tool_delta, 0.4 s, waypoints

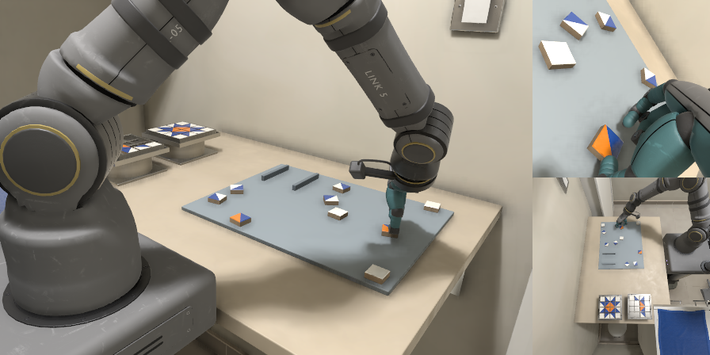R 219 323 625, 0 100 0, 27 0 96, 21, tips 13 16 91, 14 62 91, 5 36 62. Base. Camera 346, 1 36 93, 100 -3 0

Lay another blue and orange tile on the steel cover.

R500501514500500500501t500500500i500500500m500500499 B500500500
